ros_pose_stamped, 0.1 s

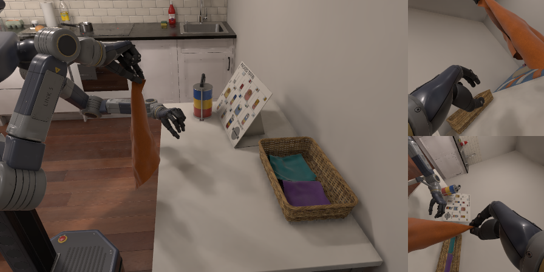R 507 -101 1306, 63 16 -76, 12 95 30, 0, tips 14 38 126, 24 48 125, 8 49 127, -10 43 56, -22 42 51. L 607 62 1012, 50 -71 -50, -29 41 -86, 35, tips 15 -22 124, 24 -72 125, 6 -72 125, -10 -40 66, -21 -39 59. Base. Camera 635 -859 1604, 6 83 -55, 100 -7 0
right_pose: {position: {x: 0.5067, y: -0.1013, z: 1.3061}, orientation: {x: 0.105, y: 0.933, z: 0.123, w: 0.322}}
right_gripper: {position: 0.0000}
right_thumb: {thumb_x: 0.0144, thumb_y: 0.0380, thumb_z: 0.1256}
right_index: {index_x: 0.0237, index_y: 0.0478, index_z: 0.1249}
right_middle: {middle_x: 0.0084, middle_y: 0.0494, middle_z: 0.1267}
right_ring: {ring_x: -0.0098, ring_y: 0.0427, ring_z: 0.0558}
right_little: {little_x: -0.0219, little_y: 0.0418, little_z: 0.0509}
left_pose: {position: {x: 0.6070, y: 0.0620, z: 1.0117}, orientation: {x: -0.262, y: 0.826, z: -0.476, w: 0.149}}
left_gripper: {position: 0.0349}
left_thumb: {thumb_x: 0.0153, thumb_y: -0.0220, thumb_z: 0.1244}
left_index: {index_x: 0.0240, index_y: -0.0717, index_z: 0.1255}
left_middle: {middle_x: 0.0063, middle_y: -0.0719, middle_z: 0.1254}
left_ring: {ring_x: -0.0097, ring_y: -0.0399, ring_z: 0.0661}
left_little: {little_x: -0.0209, little_y: -0.0394, little_z: 0.0595}
base: {forward: 0.0000, left: 0.0000, turn_left: 0.000}

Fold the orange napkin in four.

right_pose: {position: {x: 0.5103, y: -0.1026, z: 1.3090}, orientation: {x: 0.067, y: 0.943, z: 0.135, w: 0.296}}
right_thumb: {thumb_x: 0.0177, thumb_y: 0.0642, thumb_z: 0.1151}
right_index: {index_x: 0.0208, index_y: 0.0397, index_z: 0.1215}
right_middle: {middle_x: 0.0046, middle_y: 0.0373, middle_z: 0.1197}
right_ring: {ring_x: -0.0101, ring_y: 0.0426, ring_z: 0.0557}
right_little: {little_x: -0.0213, little_y: 0.0411, little_z: 0.0512}
left_pose: {position: {x: 0.6070, y: 0.0621, z: 1.0117}, orientation: {x: -0.262, y: 0.826, z: -0.476, w: 0.149}}
left_thumb: {thumb_x: 0.0154, thumb_y: -0.0219, thumb_z: 0.1243}
left_index: {index_x: 0.0239, index_y: -0.0709, index_z: 0.1254}
left_middle: {middle_x: 0.0062, middle_y: -0.0711, middle_z: 0.1253}
left_little: {little_x: -0.0207, little_y: -0.0394, little_z: 0.0596}
base: {forward: 0.0002, left: -0.0001, turn_left: 0.000}
